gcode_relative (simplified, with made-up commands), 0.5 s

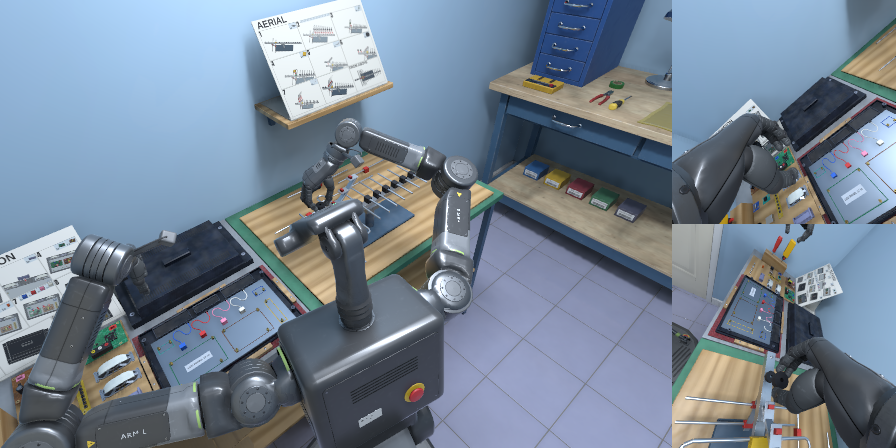R 494 -122 1051, 0 -1 -100, 11 99 -1, 21, tips 15 29 124, 24 65 125, 7 65 125, -10 43 56, -22 41 51. L 365 359 1123, 10 1 -100, -99 -9 -10, 35, tips 15 -22 124, 23 -72 125, 6 -72 125, -10 -40 66, -21 -39 60. Base. Camera -329 200 1739, 69 -31 -66, -45 -89 -6

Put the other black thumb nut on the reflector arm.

T1 G91 G1 X6.4 Y74.2 Z-48.7 A-0.2 B0.3 C14.2 S6.0
T1 M100 (thumb) 0.2 -1.1 0.7
T1 M100 (index) -0.2 1.1 0.0
T1 M100 (middle) 0.2 1.0 -0.4
T2 G91 G1 X0.1 Y0.4 Z-0.1 A-0.1 B0.1 C0.1 S34.9
